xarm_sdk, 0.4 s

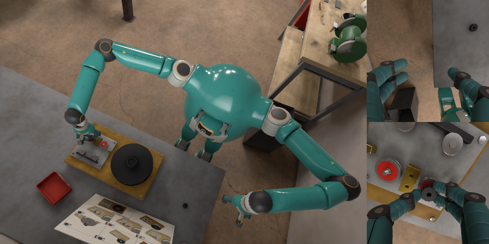R 434 -505 99, -1 0 -100, 53 -85 -1, 15, tips 0 -17 145, 12 15 146, -12 15 146. L 413 243 216, 1 0 -100, -3 -100 0, 62, tips 0 40 146, 12 -39 146, -12 -39 147. Base. Camera 611 -41 1103, -44 -9 -89, -46 88 14
right.set_servo_cartesian([433.8, -504.8, 98.6, -179.6, 0.1, 32.1])
right.set_gripper_position(102)
right.move_thumb(0.0, -16.9, 144.6)
right.move_index(11.5, 15.3, 146.3)
right.move_middle(-11.5, 15.3, 146.1)
left.set_servo_cartesian([413.2, 242.7, 215.8, 179.8, -0.7, -1.9])
left.set_gripper_position(416)
left.move_thumb(0.0, 40.0, 145.6)
left.move_index(11.5, -39.0, 146.5)
left.move_middle(-11.5, -38.7, 146.6)
base.move(0.0, 0.0, 0.0)

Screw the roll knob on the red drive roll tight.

right.set_servo_cartesian([435.8, -504.0, 99.2, -180.0, 0.4, -4.7])
right.set_gripper_position(0)
right.move_thumb(0.0, 5.1, 133.8)
right.move_index(11.5, -2.6, 139.0)
right.move_middle(-11.5, -3.5, 137.6)
left.set_servo_cartesian([413.3, 243.1, 215.5, 179.8, -0.7, -1.9])
left.set_gripper_position(419)
left.move_thumb(0.0, 40.2, 145.7)
left.move_index(11.5, -39.3, 146.5)
left.move_middle(-11.5, -39.4, 146.6)
